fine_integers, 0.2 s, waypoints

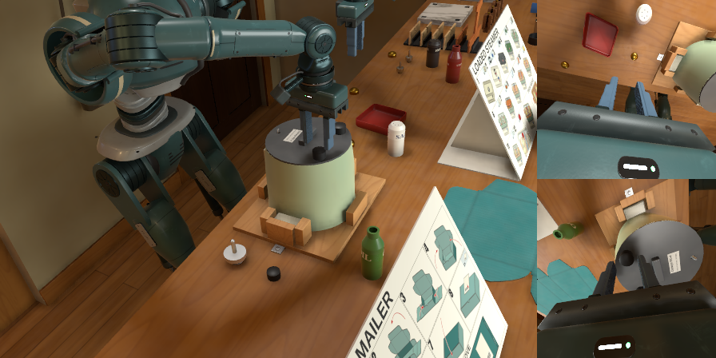R 494 -83 215, 0 0 -100, -99 14 0, 38. L 426 268 255, -1 1 -100, 0 -100 -1, 30. Base. Camera 882 -836 761, -45 66 -60, 86 50 -10
49434,-8332,21547,20590,-23725,-58,3838,42642,26816,25547,-31350,-1,154,3041,0,0,0

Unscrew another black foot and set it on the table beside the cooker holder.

49425,-8192,20047,18996,-25023,-58,3838,42638,26820,25545,-31350,-4,156,3041,2,0,0
